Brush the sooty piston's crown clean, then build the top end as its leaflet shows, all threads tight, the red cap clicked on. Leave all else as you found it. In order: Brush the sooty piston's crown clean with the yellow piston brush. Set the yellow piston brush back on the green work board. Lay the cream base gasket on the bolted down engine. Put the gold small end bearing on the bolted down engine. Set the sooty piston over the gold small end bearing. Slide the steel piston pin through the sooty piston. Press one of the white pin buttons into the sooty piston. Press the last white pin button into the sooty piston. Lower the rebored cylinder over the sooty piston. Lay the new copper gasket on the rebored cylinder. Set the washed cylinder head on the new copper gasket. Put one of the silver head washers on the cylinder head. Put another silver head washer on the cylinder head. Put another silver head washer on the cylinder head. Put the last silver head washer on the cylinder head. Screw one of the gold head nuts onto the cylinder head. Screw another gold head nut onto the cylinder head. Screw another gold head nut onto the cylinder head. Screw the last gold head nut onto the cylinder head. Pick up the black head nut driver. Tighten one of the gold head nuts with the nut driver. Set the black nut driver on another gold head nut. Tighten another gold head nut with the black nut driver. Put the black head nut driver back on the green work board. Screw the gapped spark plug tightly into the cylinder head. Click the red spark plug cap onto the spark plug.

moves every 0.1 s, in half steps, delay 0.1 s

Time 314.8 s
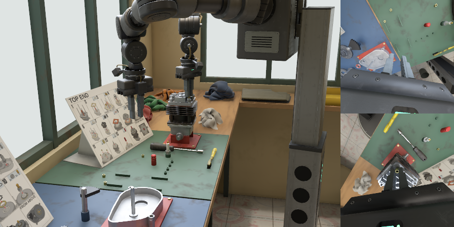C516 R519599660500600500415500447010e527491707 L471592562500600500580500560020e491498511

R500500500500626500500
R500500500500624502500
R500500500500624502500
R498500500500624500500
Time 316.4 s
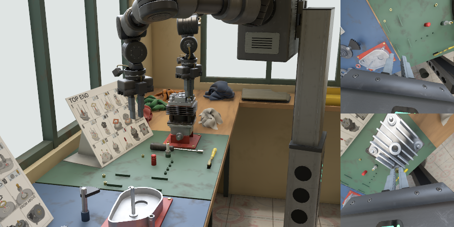C516 R519599660500600500589500546010e527504714 L471592562500600500580500560020e491497511

R500502504500624500500e500500500 Le502508496
R500502504500624500500e500496500 Le502502496
R500502504500624500500
R500502504502626500500e500508500
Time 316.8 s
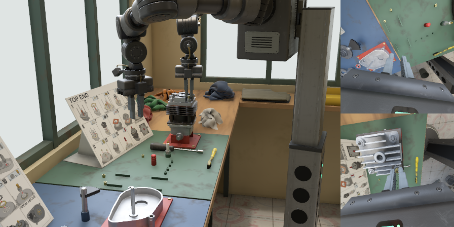C516 R519599660500600500597500477010e527504714 L471592562500600500580500560020e491498511

R500502504500626500500e498496498 Le500494502
R500502504502626500500
R500502504500600500500
R500502504500556500500
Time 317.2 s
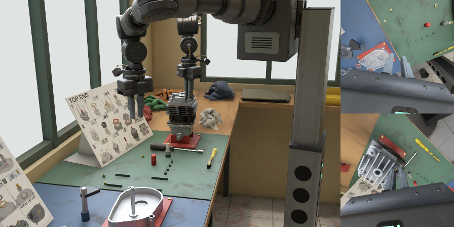C516 R519599660500600500542500409010e527505715 L471592562500600500580500560020e491498511

R500502504500518500500
hold
hold
R500500502500500500500
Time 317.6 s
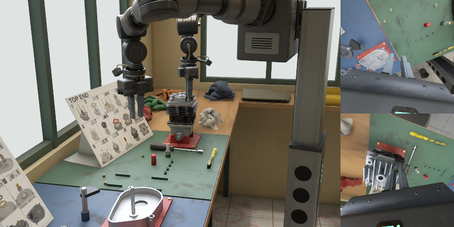C516 R519599660500600499527499404010e528506715 L471592562500600500580500560020e491498511

hold
hold
hold
R500500502500498500506
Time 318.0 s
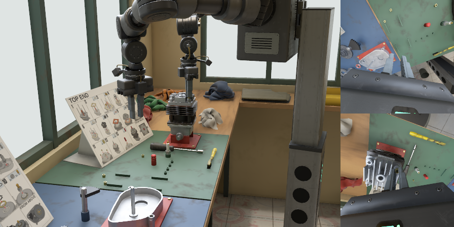C516 R519599660500600499526499404010e528506715 L471592562500600500580500560020e491498511

hold
hold
hold
R502500498500496500500
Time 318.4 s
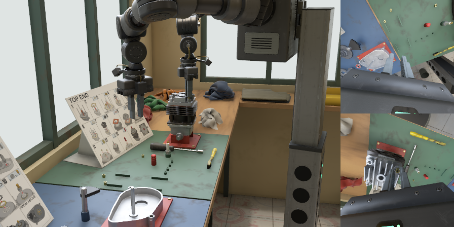C516 R519599660500600499527499404016e528506715 L471592563500600500580500560020e491498511

R502500500502462500500
R500500500502420500500
R500500502502388500500
R500500500500378500500e497472490
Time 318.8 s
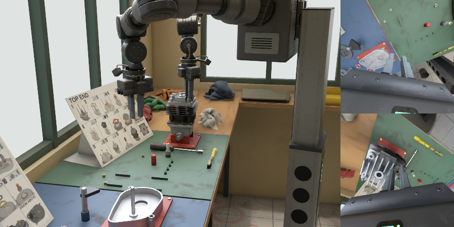C516 R519599660500600500556500417016e527505714 L471592562500600500580500560020e491498511

R500500502500376500500
R500500500498376500500
R500502500498374500500
R500500500500374500500e499474490
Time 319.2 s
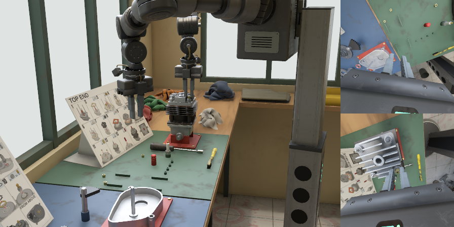C516 R519599660500600500598500482016e527500713 L471592562500600500580500560020e491497512

R500498500500376500500
R502500500500378500500
R500498500500376500500e500472486
R502500500500374500500
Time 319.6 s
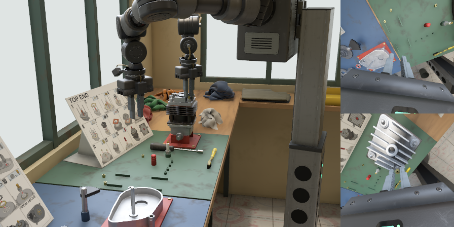C516 R519599660500600500575500566016e527495710 L471592562500600500580500560020e491498511

R500498500500376500500
R500500500500376500500
R500500502500378500500e500492496
R502500500498376500500
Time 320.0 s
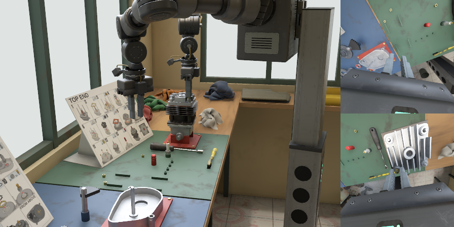C516 R519599660500600501503499600016e527491707 L471592562500600500580500560020e491498511

R500500500498376500500
R500500500500376500500e500500502
R500500500500376500500
R502500500500376500500e500504502
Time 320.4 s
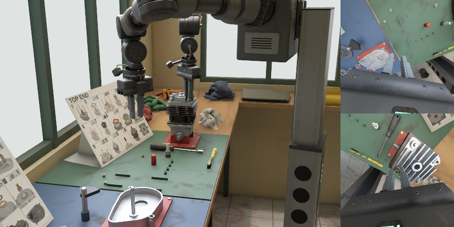C516 R519599660500600500438500578016e527490707 L471592562500600500580500560020e491498511

R500498502500376500500e500502500
R502500500500374500500
R500500500500374500500e500502500
R500500500500376500500e500500500
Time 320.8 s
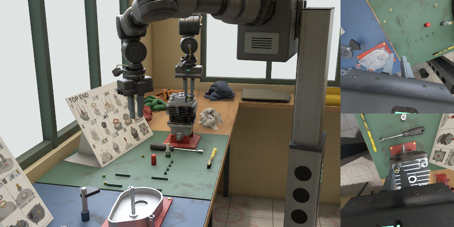C516 R519599660500600500400500499016e527490707 L471592562500600500580500560020e491498511

R500500500500378500500
R500500500500380500500e500506502
R500500500500410500500
hold
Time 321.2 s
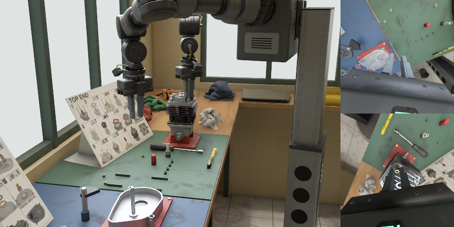C516 R519599660500600500423500436016e527490707 L471592562500600500580500560020e491498511

R500498502500488500500
R502500500500500500493
hold
R500500500
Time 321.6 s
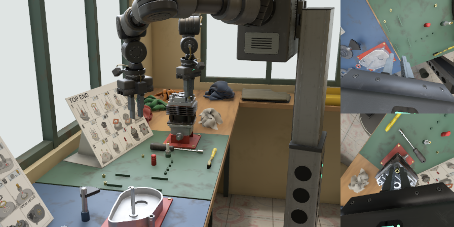C516 R519599660500600500431500428016e527491707 L471592562500600500580500560020e491498511

hold
R502500502500502498500
R502500502500536500500
R500500502500580500500
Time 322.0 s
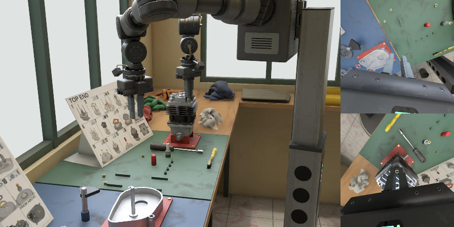C516 R519599660500600500426500432010e527491708 L471592562500600500580500560020e491498511

R500500502500612500500
R500500500500622500500
R500500500500624500500
R500500500500624500500
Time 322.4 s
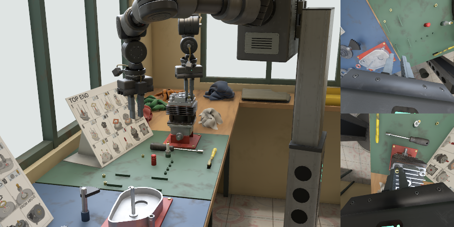C516 R519599660500600500400500501010e527496711 L471592562500600500580500560020e491498511

R500500500500624500500
R498500500500624502500
R498500500500626502500e501518506
R498500502500626500500
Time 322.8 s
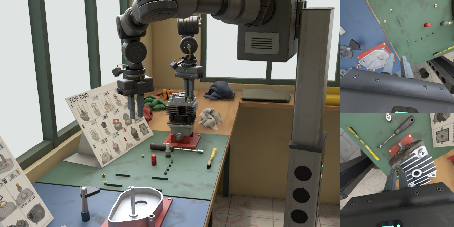C516 R519599660500600500432500573010e527501713 L471592562500600500580500560020e491498511

R498500502500624500500
R498500502500626500500
R496500502502624500500e500506500
R496500502502626500500e498496496
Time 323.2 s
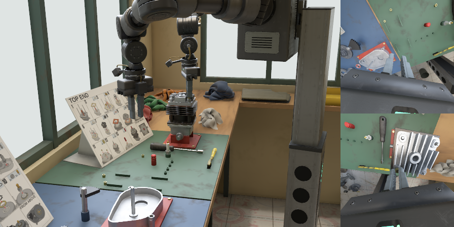C516 R519599660501600499505501600010e527505715 L471592562500600500580500560020e491497511

R498500504502624500500
R498500504502624502500e500498502
R498500504502624502500e500496498
R498500504502626500500
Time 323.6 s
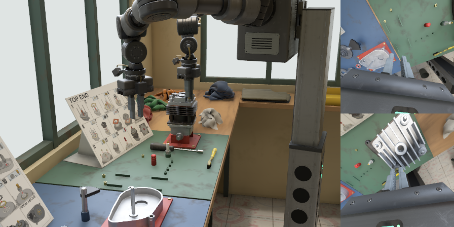C516 R519599660500600500569500573010e527505715 L471592562500600500580500560020e491498511

R498500504500626500500e500502500 Le500498500
R498500504500626500500e500492498 Le500498498
R500500504502624500500
R500500504502624500500e500500500
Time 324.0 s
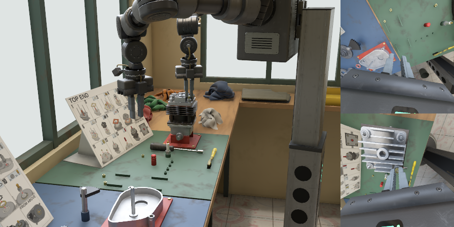C516 R519599660500600499600500499010e527504714 L471592562500600500580500560020e491498511

R500500504502622500500e498494500
R500502504500622500500
R500502504500624500500e500508504
R500500504500622500500
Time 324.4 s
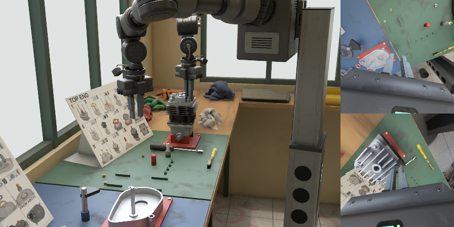C516 R519599660500600500570500428010e527504714 L471592562500600500580500560020e491497511

R500500504502588500500
R500500504502544500500
hold
hold
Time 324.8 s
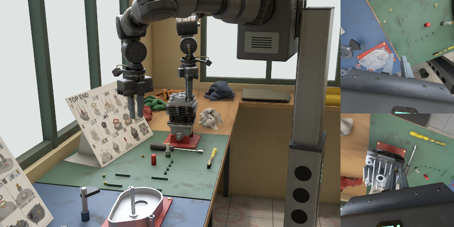C516 R519599660500600500526500404010e527507715 L471592562500600500580500560020e491497511

hold
R500500504500498500506
hold
hold
hold
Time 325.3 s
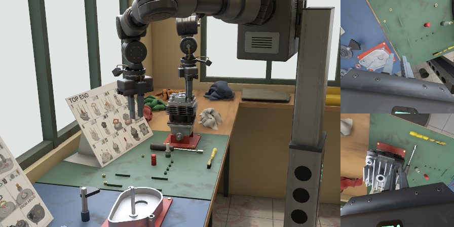C516 R519599660500600500526500403016e528507715 L471592562500600500580500560020e491497511

R502502500500482500500
R502500498500442500500
R502500498500402500500
R500500498500382500500e497476488
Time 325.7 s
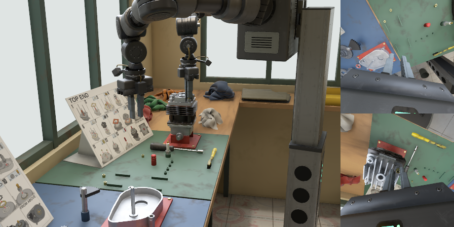C516 R519599660500600500539500408016e528506715 L471592563500600500580500560020e491497511

R500500500500376500500
R500500502500376500500
R500498500500376500500e497472488
R502500500500376500500
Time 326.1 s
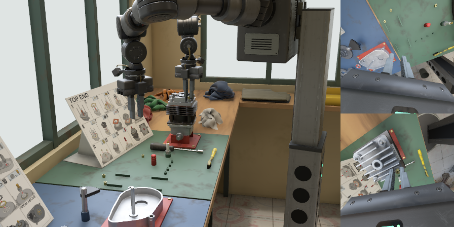C516 R519599660500600500596500472016e527501713 L471592562500600500580500560020e491498511

R500498500500376500500
R500500500500376500500
R500498502500376500500e501472490
R500500500498376500500
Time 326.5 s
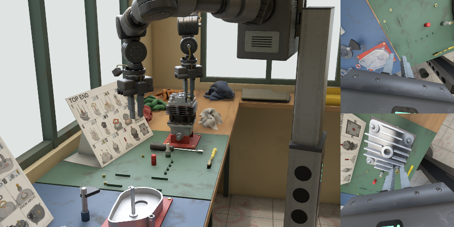C516 R519599660500600500587500550016e527496710 L471592562500600500580500560020e491497511

R500500500500378500500
R500498498500376500500e500470484
R502500500500376500500
R500500502500374500500e499484490
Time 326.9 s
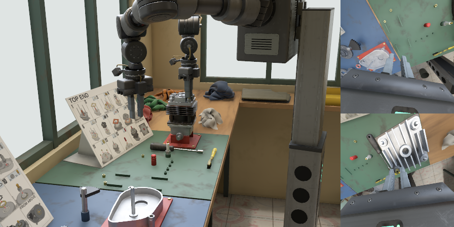C516 R519599660500600500534500594016e527493708 L471592562500600500580500560020e491498511

R502500502500376500500e500498500
R500500500500378500500
R500500500500376500500e500504502
R500498500500376500500
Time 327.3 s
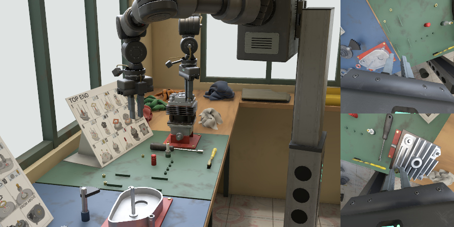C516 R519599660500600500455500589016e527491707 L471592562500600500580500560020e491498511

R500500500500376500500e500500500
R502500500500374500500e500506502
R500500500500376498500
R500500502500376498500e500500502
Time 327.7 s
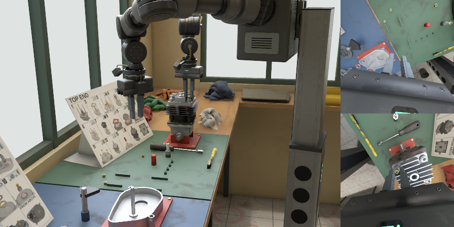C516 R519599660500600500404499530016e527491707 L471592562500600500580500560020e491498511

R500500502500376500500e502500504
R502500500498376500500
R502498500500392500500
R500498500500432500500
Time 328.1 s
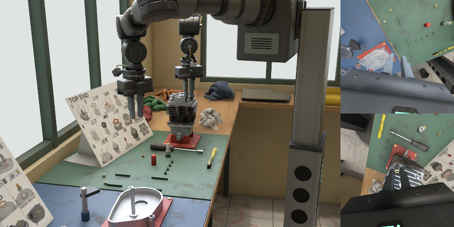C516 R519599660500600500412500452016e527491707 L471592562500600500580500560020e491498511

hold
hold
R500500500500502500493
hold
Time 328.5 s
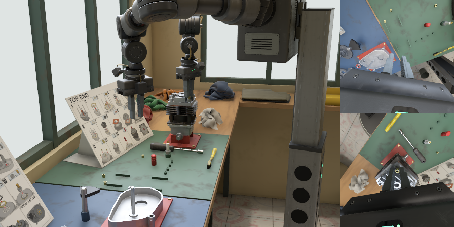C516 R519599660500600500430500428016e527489706 L471592562500600500580500560020e491498511

hold
hold
hold
hold
hold
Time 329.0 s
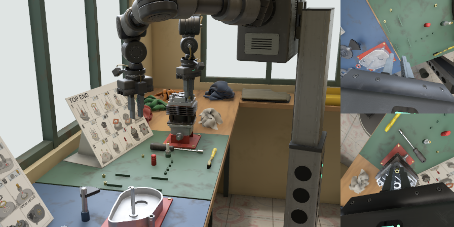C516 R519599660500600500430500429012e527489706 L471592562500600500580500560020e491498511

hold
R502500502500516500500
R502500502500558500500
R502500502500598500500
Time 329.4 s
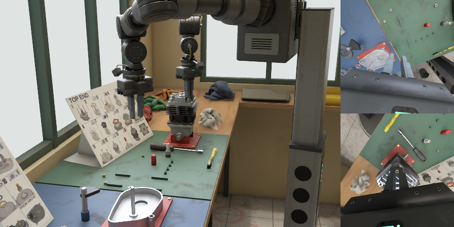C516 R519599660500600500426500433010e527490706 L471592562500600500580500560020e491498511

R500500500500620500500
R500500500500624500500e499524512
R500500500500622500500
R500500500500624500500
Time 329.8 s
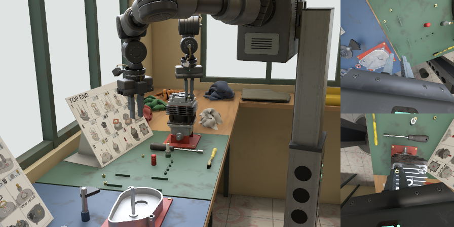C516 R519599660500600500400500502010e527494709 L471592563500600500580500560020e491498511

R498500500500624500500
R498500500500626500500
R498500500500624502500e501518508
R498500502500624502500
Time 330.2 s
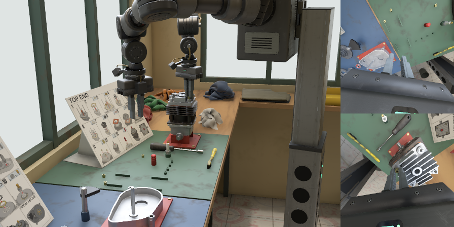C516 R519599660501600500432501574010e527499712 L471592562500600500580500560020e491498511

R498500502500624502500
R496500502500626500500
R496500502502624500500
R496502504502626500500e500518504
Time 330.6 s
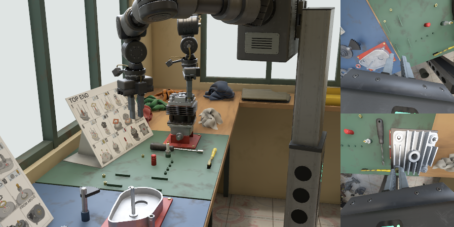C516 R519599660501600500506500600010e527503714 L471592562500600500580500560020e491498511

R498502504502624502500e498496500
R498502504500624502500
R498502504502624500500e500502500
R498502504500624500500e500494498 Le500502502
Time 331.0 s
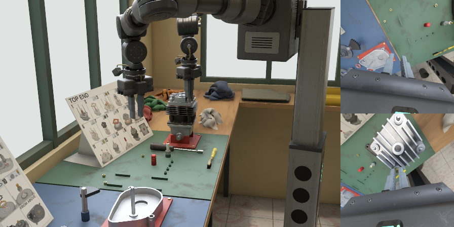C516 R519599660500600499582500557010e527505715 L471592562500600500580500560020e491497511

R498502504502624500500
R500500504502624500500
R500500504502624500500e498498500
R500500504500624500500e500492498 Le500496500
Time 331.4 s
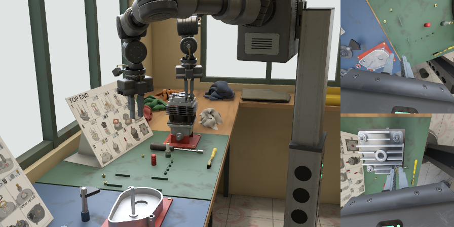C516 R519599660500600500599500489010e527505714 L471592562500600500580500560020e491498511

R500502504500624500500
R500500504500626500500e500502502 Le500500502
R500500504502624500500e498496498
R500500504502608500500
